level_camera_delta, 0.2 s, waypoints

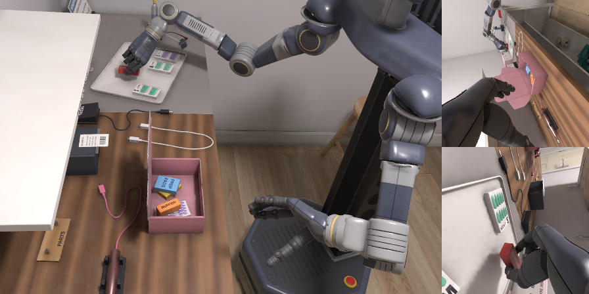R -236 858 1277, -64 77 4, -6 0 -100, 11, tips 15 27 124, 15 63 125, 7 44 68, -10 40 60, -21 39 55. L 159 720 517, -83 53 -15, 17 0 -98, 96, tips 15 12 123, 21 -106 124, 4 -106 125, -13 -107 122, -28 -104 102. Base. Camera 904, 7 68 73, 100 -10 0

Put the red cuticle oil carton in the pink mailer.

R545487405500499500489t501511497i502490497m500500496r500500498l500501498 L500500499 B500500500
